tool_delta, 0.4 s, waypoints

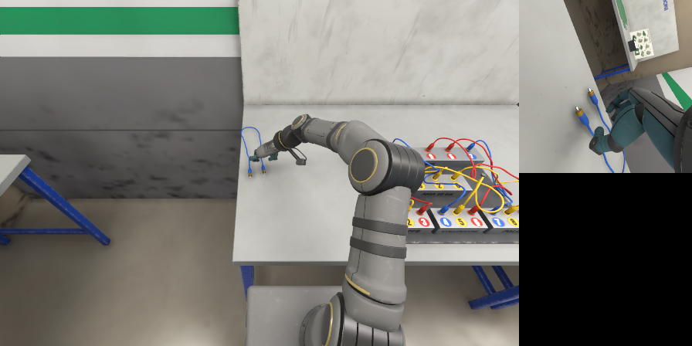R 15 606 566, -5 93 37, -99 0 -12, 18, tips 14 18 91, 14 61 91, 6 37 62. Base. Head 0 50. Camera 652, 0 77 64, 100 0 0

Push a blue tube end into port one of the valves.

R502501508500500500501t500499500i500500500m500500500 B500500500
